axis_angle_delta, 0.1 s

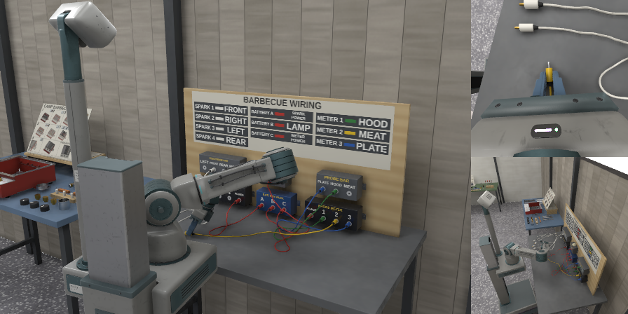R 422 114 18, -10 47 -88, 98 22 1, 13. Camera -1039 -737 773, 88 39 -27, 41 -91 -2

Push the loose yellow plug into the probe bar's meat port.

position: 0.0 0.0 0.0; gripper: 0.0
